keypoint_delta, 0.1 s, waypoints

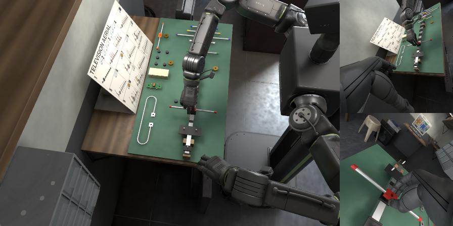R 66 1047 623, 0 100 0, -19 0 -98, 10, tips 13 28 104, 20 51 105, 6 51 105, -9 36 47, -18 35 43. L 118 820 266, 0 100 0, 58 0 -82, 81, tips 13 10 103, 18 -89 104, 3 -90 105, -11 -90 102, -24 -88 86. Base. Camera 1122, -2 87 50, 100 2 0

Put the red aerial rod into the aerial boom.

R500509500498500490502500510t503525488i497486495m498488494r500499500l500500500 L500500500500500500500500500 B501500500
